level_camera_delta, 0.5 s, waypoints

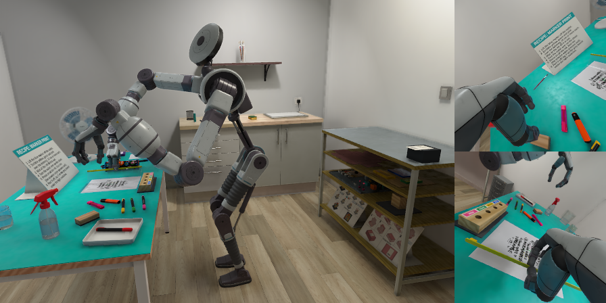R -702 565 1714, 1 100 -7, 5 -7 -100, 0, tips 24 46 133, 30 63 135, 9 56 79. L -612 361 1252, 1 100 0, 100 -1 -1, 40, tips 21 -28 153, 34 -88 154, 9 -89 154. Base. Camera 619, -1 26 97, 100 3 0

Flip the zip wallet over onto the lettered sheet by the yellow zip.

R507360384500500500500t501508496i500492495m500500500 L500500500500500500500 B500500500
